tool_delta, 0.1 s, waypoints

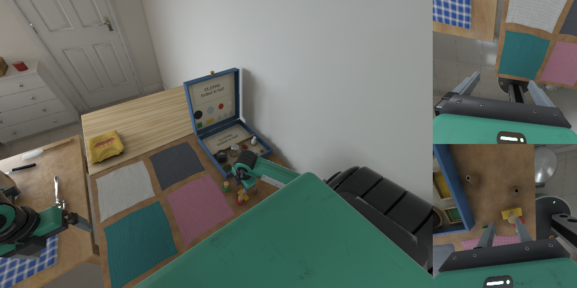R 119 721 368, 3 100 3, 54 1 -84, 46. L -407 501 100, 0 100 1, 85 0 53, 110. Base. Head -31 49. Camera 1576, 0 75 66, 100 0 0

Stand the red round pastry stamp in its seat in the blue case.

R477533488499495502500 L500500500500501501500 B500500500 E501500
